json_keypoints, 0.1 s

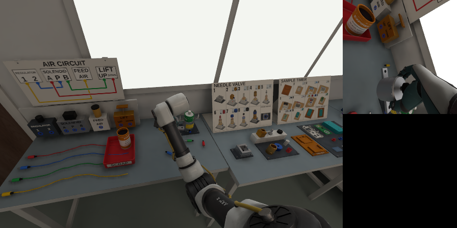R 555 -367 144, 5 -40 -91, 99 12 0, 61, tips 15 7 125, 24 83 125, 6 83 125, -10 40 59, -21 40 54. Base. Head -33 35. Camera 96 -51 624, 65 -44 -62, -54 -84 3
{"arm": {"points": [549.1, -318.6, 253.3, 514.6, -371.6, 143.6, 595.4, -362.2, 143.8], "thumb": [15.0, 6.6, 124.6], "index": [24.0, 82.9, 125.3], "middle": [5.6, 82.9, 124.8], "ring": [-9.6, 40.0, 59.1], "little": [-21.1, 39.9, 53.6]}, "base": [0.0, 0.0, 0.000], "head": [-0.574, 0.613]}

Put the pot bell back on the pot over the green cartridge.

{"arm": {"points": [548.3, -349.9, 295.3, 525.3, -404.0, 185.5, 590.4, -391.1, 185.6], "thumb": [16.1, 36.4, 120.6], "index": [22.6, 66.3, 123.4], "middle": [5.4, 68.8, 122.0], "ring": [-9.6, 41.1, 56.9], "little": [-20.9, 40.0, 52.3]}}
